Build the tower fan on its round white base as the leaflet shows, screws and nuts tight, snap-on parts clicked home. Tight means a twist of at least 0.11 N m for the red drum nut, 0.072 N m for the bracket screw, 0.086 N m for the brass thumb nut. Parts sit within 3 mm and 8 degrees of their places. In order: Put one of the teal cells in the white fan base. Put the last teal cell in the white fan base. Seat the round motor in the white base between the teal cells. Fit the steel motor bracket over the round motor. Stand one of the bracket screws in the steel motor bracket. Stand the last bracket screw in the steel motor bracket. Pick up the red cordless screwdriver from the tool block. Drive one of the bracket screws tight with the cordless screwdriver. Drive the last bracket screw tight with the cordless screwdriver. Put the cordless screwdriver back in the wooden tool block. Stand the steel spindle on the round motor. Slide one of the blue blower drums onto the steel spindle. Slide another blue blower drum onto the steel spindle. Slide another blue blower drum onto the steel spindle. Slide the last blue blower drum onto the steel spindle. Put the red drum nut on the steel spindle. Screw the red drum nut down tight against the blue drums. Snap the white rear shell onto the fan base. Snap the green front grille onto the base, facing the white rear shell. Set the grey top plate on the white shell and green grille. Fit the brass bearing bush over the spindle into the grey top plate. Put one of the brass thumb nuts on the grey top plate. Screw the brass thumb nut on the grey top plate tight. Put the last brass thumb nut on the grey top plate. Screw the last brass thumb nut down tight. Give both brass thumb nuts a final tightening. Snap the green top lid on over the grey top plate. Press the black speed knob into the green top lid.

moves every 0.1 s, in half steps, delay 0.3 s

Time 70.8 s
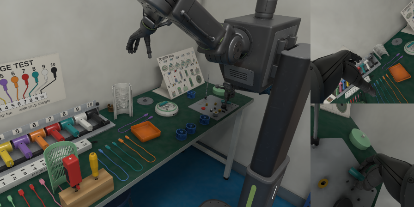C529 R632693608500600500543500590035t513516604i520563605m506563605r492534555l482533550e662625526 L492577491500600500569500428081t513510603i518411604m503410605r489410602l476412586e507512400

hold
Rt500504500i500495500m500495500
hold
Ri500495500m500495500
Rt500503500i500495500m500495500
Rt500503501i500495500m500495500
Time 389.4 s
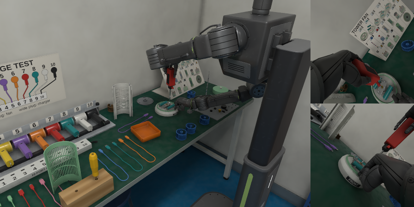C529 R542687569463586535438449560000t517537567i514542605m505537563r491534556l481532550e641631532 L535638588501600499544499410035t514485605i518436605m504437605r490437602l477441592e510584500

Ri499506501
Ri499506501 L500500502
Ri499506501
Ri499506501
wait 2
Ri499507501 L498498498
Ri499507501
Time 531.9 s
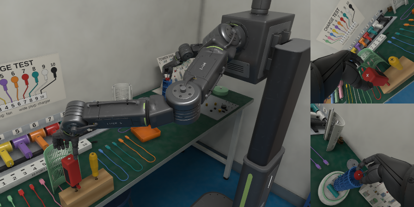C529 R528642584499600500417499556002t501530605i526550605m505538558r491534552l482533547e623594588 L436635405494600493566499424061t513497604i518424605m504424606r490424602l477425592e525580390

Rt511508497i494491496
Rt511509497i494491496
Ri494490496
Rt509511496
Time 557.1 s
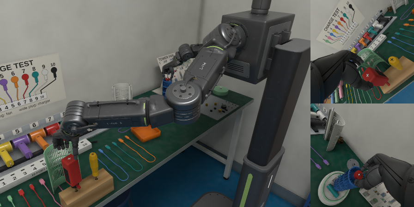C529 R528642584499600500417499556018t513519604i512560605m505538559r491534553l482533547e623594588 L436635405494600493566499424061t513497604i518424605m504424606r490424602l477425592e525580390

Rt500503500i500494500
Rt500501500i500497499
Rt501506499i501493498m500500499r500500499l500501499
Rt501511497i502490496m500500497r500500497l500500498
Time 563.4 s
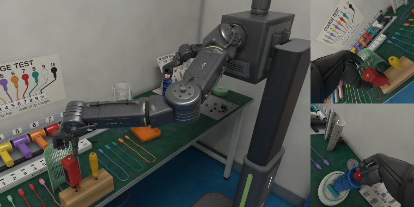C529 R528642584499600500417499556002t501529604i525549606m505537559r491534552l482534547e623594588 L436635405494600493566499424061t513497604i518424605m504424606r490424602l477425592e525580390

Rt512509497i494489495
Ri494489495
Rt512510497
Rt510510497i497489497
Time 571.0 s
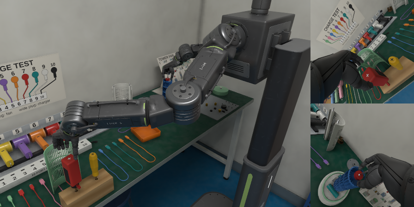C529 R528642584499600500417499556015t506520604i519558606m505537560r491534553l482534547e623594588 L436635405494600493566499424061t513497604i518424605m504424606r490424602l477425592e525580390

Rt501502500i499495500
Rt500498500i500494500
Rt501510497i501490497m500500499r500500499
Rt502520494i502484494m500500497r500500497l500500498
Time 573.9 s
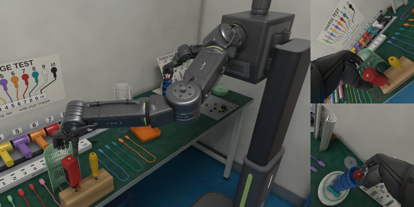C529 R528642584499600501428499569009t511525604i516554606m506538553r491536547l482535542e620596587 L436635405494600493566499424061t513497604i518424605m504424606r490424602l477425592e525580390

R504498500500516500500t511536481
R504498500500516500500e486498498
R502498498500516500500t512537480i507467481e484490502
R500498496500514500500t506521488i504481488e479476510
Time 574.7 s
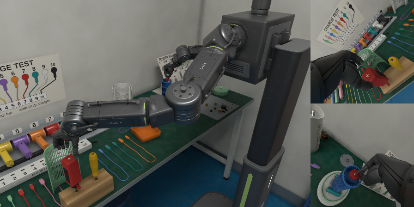C529 R529642585499600501440499580000t509540599i515539600m506538553r491536547l482535542e617595586 L436635405494600493565499424061t513497604i518424605m504424606r490424602l477425592e525580390

R502500498t506496503i499505502
Rt507510495i503484494m500500499r500500499l500500499
Rt508522487i505473485m500500497r500500497l500500498
R502498500t509528481i507469479
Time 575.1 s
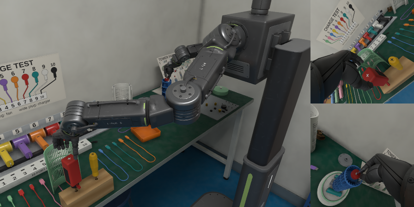C529 R529642584499600501446498584000t508539602i513549605m506536562r492534555l483533550e614589588 L436635405494600493566499424061t513497604i518424605m504424606r490424602l477425592e525580390

Rt509525483i506471480m500500497r500500498l501500498
R504498498t509520487i505479486r500500498l501500498
Ri503485490m500500498r500500498
Rm500500498r500500498l500500498
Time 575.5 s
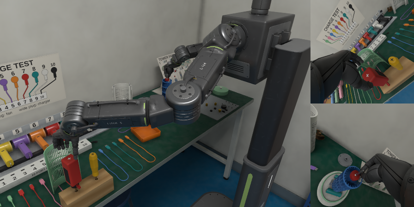C529 R528642585499600502446498584000t508547599i516538601m506537560r492534553l482533549e614589588 L436635405494600493566499424061t513497604i518424605m504424606r490424602l477425592e525580390

Rt508518488i504486488
Rt507511494i503491492
Rt504492504i500508501m500499500r500500502l500500501
Rt501473508i498525506m500500501r500500504l500499502
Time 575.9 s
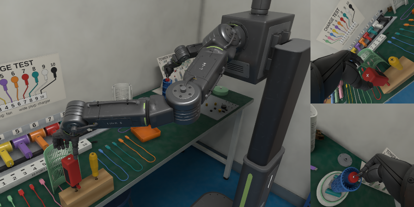C529 R529642585499600502446498584000t508548598i516533599m506538559r492534551l483533547e614589588 L436635405494600493566499424061t513497604i518424605m504424606r490424602l477425592e525580390

Rt500469508i498527506m500498504l500500504
Ri499523505
Rt504485501i499510501r500500502
Rt505494500i499502501
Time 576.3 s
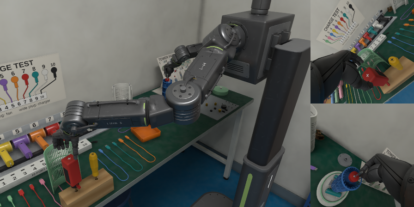C529 R529642585499600501446498584000t507545599i516540599m505538559r492533552l482533547e614589588 L436635405494600493566499424061t513497604i518424605m504424606r490424602l477425592e525580390

Rt505497499
Rt504498499
hold
Rt500501500
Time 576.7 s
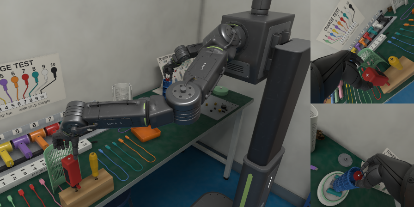C529 R528642584499600501446498584019t510517605i514562604m505537563r492533555l482533550e614589588 L436635405494600493566499424061t513497604i518424605m504424606r490424602l477425592e525580390

Rt499502500i499499501
R502498500500490500500e501490506
R502498500500476500500e511482513
R502498500500464500500
R504498498500456502500
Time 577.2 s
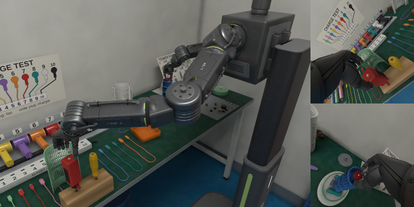C529 R528642584499600501446498584020t513517605i513562605m505537563r492533555l482533550e614589588 L436635405494600493566499424061t513497604i518424605m504424606r490424602l477425592e525580390

R504498498500454502500
R504498498498454502500
R502498498498454500500
R502500500498454500500
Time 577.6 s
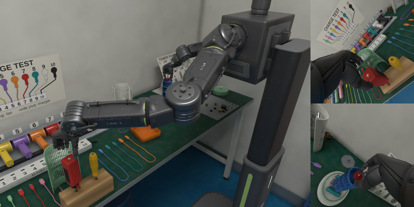C529 R528642584499600501433498574019t513517605i513561606m505537563r492533555l482533550e616587591 L436635405494600493565499424061t513497604i518424605m504424606r490424602l477425592e525580390

R502500500500454502500e516478514
R502498500500454502500
R504498500500464502500
hold
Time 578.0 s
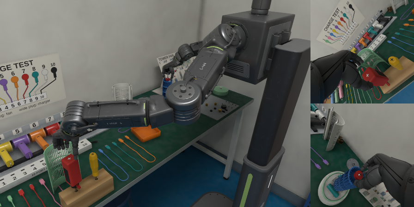C529 R528642584499600501416499554019t513517605i513561606m505537563r492533555l482533550e620584593 L436635405494600493566499424061t513497604i518424605m504424606r490424602l477425592e525580390

hold
hold
hold
hold
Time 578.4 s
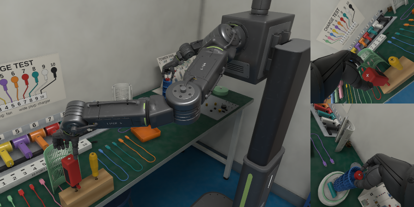C529 R528642584498600500406498535019t513518605i513561606m505537563r492533555l482533550e623581595 L436635405494600493566499424061t513497604i518424605m504424606r490424602l477425592e525580390

Rt500504500i500494500
Rt500505500i500493500
Rt500505500i500492500
Rt500505500i501492500
R502498498t501509498i502488497m500500499
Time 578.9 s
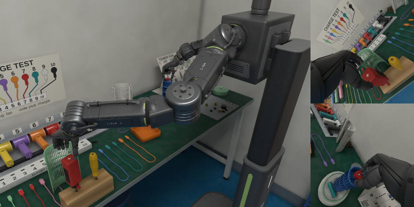C529 R528642584498600500406498534015t513519605i513558606m505537563r492533555l482533550e623581595 L436635405494600493566499424061t513497604i518424605m504424606r490424602l477425592e525580390

Rt502523491i504476489m500500497r500500498l500500498
Rt504535483i507465480
Rt504536482i505465479m500500497r500500497
Rt505537482i504464478m500500497l501500498
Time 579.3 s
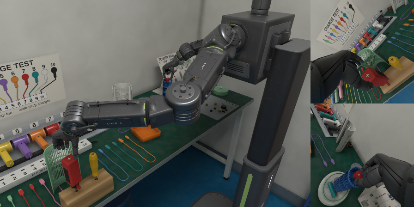C529 R528642584498600500406498534011t513522605i513554606m505537562r492533555l482533550e623581595 L436635405494600493566499424061t513497604i518424605m504424606r490424602l477425592e525580390

Rr500500498
Ri507465479m500500497r500500498l501500498
Rt506537481r500500498l500500498
hold
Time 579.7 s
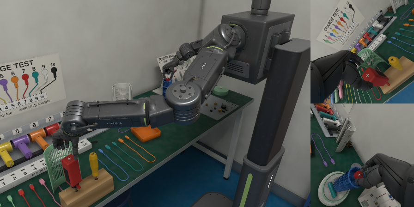C529 R528642584498600500406498534009t512523604i513553606m506537558r492533552l482533547e623581595 L436635405494600493566499424061t513497604i518424605m504424606r490424602l477425592e525580390

Rm500500498r500500498l500500498
hold
hold
Rm500501498r499501499l500501499
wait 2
R504498500500504500500
R504498500500510500500t507536481r500501499l500501499
R504498498500514500500
R504498498500516500500
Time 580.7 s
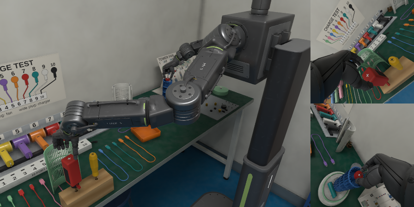C529 R528642584498600500406498534010t512523604i513553606m506538553r491534548l482534543e623581595 L436635405494600493566499424061t513497604i518424605m504424606r490424602l477425592e525580390

R502498500500516500500
R504498500500516500500
R504498500500514500500
R504498498500514500500
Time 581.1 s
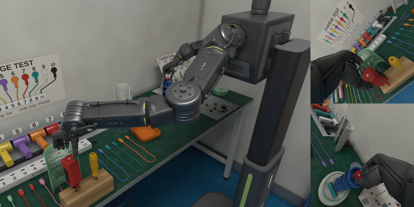C529 R528642584498600500408498540010t511523604i513553606m506538553r492535547l482535542e622582594 L436635405494600493566499424061t513497604i518424605m504424606r490424602l477425592e525580390

R504498498500512500500
R504498498500510500500t509537482r500501500
R502498500500508500500
R502498500500506500500
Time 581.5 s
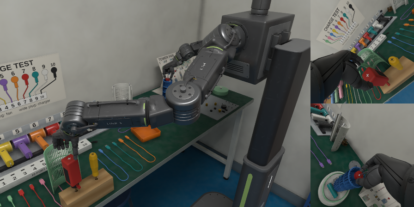C529 R528642584498600500412498547010t511523604i513553606m506538553r492535547l482535542e622583594 L436635405494600493566499424061t513497604i518424605m504424606r490424602l477425592e525580390

R504498500500506500500
R504498500500506500500
R504498498500510500500t510537482i507465480
R504498498500512500500
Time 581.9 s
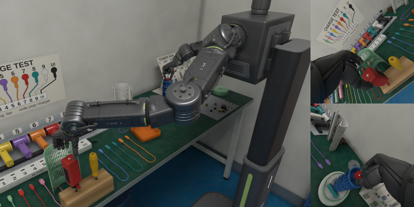C529 R528642584498600500414499551010t511523604i513553606m506538553r492536547l482535542e621584593 L436635405494600493566499424061t513497604i518424605m504424606r490424602l477425592e525580390

R504498500500514500500
R504498500500514500500t511537481
R504498500500514500500
R502498498500510500500
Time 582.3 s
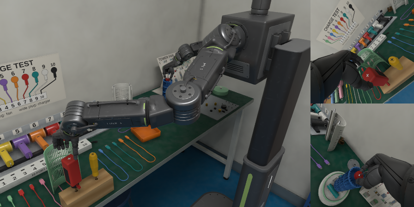C529 R528642584499600500417499555010t511523604i513553606m506538553r492536547l482535542e621584593 L436635405494600493566499424061t513497604i518424605m504424606r490424602l477425592e525580390

R502498498500508500500
R502498498500506500500
R500500496500506500500
R500500496500506500500t504535482i508466480
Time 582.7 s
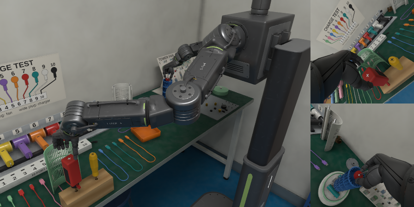C529 R528642584499600500421499561009t514524604i513552606m506538553r492536547l482535542e620585592 L436635405494600493566499424061t513497604i518424605m504424606r490424602l477425592e525580390

R500500498500508500500
R500500498500512500500
R500500500500514500500
R500500500500516500500
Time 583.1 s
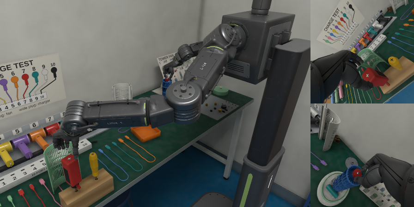C529 R529642584499600500423499564008t517524604i513552605m506538553r492536547l482535542e619586592 L436635405494600493566499424061t513497604i518424605m504424606r490424602l477425592e525580390

R500500500500516502500e488500497
R500500498500516502500
R500498500500516500500
R500498500500516500500t504535482i507467481
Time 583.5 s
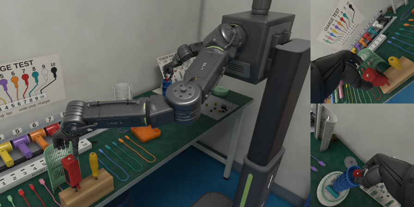C529 R529642584499600500427499569008t516524604i513552605m506538553r492536547l482535542e618586591 L436635405494600493566499424061t513497604i518424605m504424606r490424602l477425592e525580390

R500498498500514500500t498520490i504481489r500501499
R502500498500516500500t499523487i505478486
R502500498500512500500t494495504i499506504m500499510r500498508l500498508
Rt494497504i499504503
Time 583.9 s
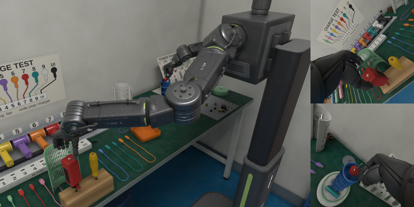C529 R528642584499600500434499575000t519536600i515538601m506538553r492536547l482535542e616586591 L436635405494600493566499424061t513497604i518424606m504424606r490424602l477425592e525580390

R500502498500504500500t495499503i500501502
Rt500503501
R500500498t503515494i503486494m500500499l501500499
Rt505529485i506472484m500500497r500500498l501500498
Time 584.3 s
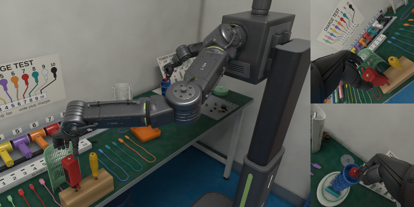C529 R529642584499600500439499579000t512534604i514543605m506536560r492534553l482533548e615587590 L436635405494600493566499424061t513497604i518424605m504424606r490424602l477425592e525580390

R502498500t506536477i508465475
Rt507533479i508468476m500500497r500500498l501500498
Rt507532479m500500497r500500498l501500498
Ri507469477r500500498
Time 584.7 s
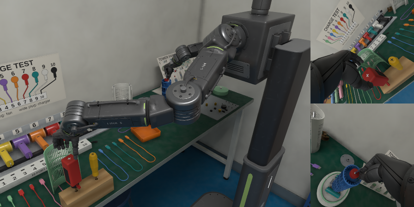C529 R528642584499600500440499580000t511538603i514540604m506537561r492534554l482533549e615587590 L436635405494600493566499424061t513497604i518424605m504424606r490424602l477425592e525580390

Rm500500497r500500498l500500498
Rr500500498l500500498
Rt506520490i504479488m500500501r499500500l501500500
Rt505501500i500498499r500500503l500500501
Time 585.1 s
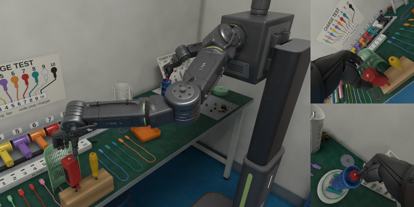C529 R528642584499600500440499580000t510540603i515539604m506537557r492534552l483533547e615587590 L436635405494600493566499424061t513497604i518424605m504424606r490424602l477425592e525580390

Rt504486505i497518507m500500503l500499502
Rt504487504i497516505m500501503r500501503l500500501
Rt504489503i497515504m500500502r500500502l500500501
Rt505484503i497520505m500499504l500500501
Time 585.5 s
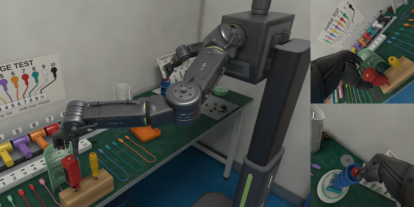C529 R529642584499600500440499580000t508546600i516530600m506538556r492534551l483533546e615587590 L436635405494600493566499424061t513497604i518424605m504424606r490424602l477425592e525580390

Rt505479504i496526506r500500501l500500501
Rt506479503i497529506l500500502
Ri496532506
Ri497531504
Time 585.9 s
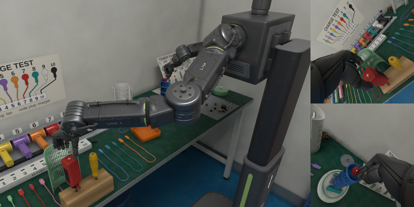C529 R529642584499600500440499580000t507540601i516533599m506538559r492534554l482533548e615587590 L436635405494600493566499424061t513497604i518424605m504424606r490424602l477425592e525580390

Ri497530503
Ri498528501
Ri498525501
Ri499522500
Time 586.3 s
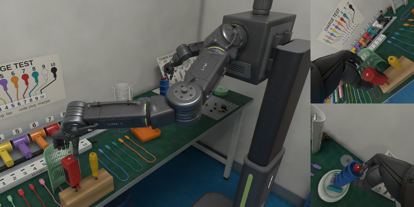C529 R529640583498600501440498580013t513518604i514550603m506537562r492534555l482533550e615587590 L437635404494600493566499424061t513497604i518424605m504424606r490424602l477425592e525580390

Ri500498501
Ri501485501
R507496495500496500500i501483501
R506496497500484500500
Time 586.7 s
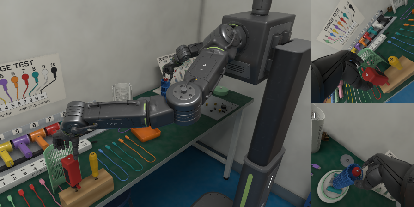C529 R528642584499600501440499580027t513518604i512578604m506537562r492534555l482533550e615587590 L436635405494600493566499424061t513497604i518424605m504424606r490424602l477425592e525580390

R504498500500472500500
R502500502500464500500i500498500
R502500502500460500500
R504498500500460502500
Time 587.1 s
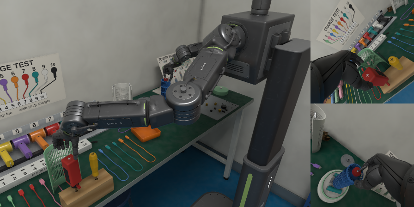C529 R529642584499600500438499578020t513518604i513562606m506537562r492534555l482533550e616587590 L436635405494600493566499424061t513497604i518424605m504424606r490424602l477425592e525580390

R504498498500460502500
R504498498502460502500
R504498500500458500500e515480512
R504498500500458500500
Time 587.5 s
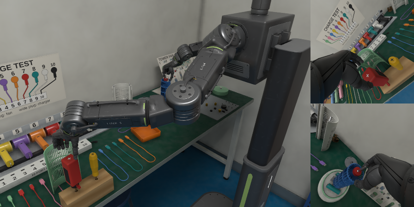C529 R528642584499600500423499564018t513518604i513561606m506537562r492534555l482533550e619585592 L436635405494600493565499424061t513497604i518424605m504424606r490424602l477425592e525580390

R502498500500462502500
hold
hold
R504498498500496500500
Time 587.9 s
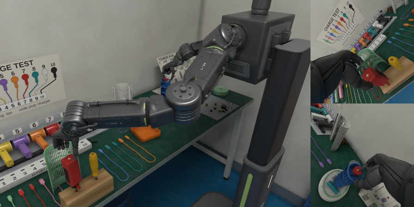C529 R529642584499600501410499544019t513518604i512561606m506537562r492534555l482533550e622583594 L436635405494600493566499424061t513497604i518424605m504424606r490424602l477425592e525580390

R504498498500498500500
Ri501498499
R502498498
Rt500504500i501499500
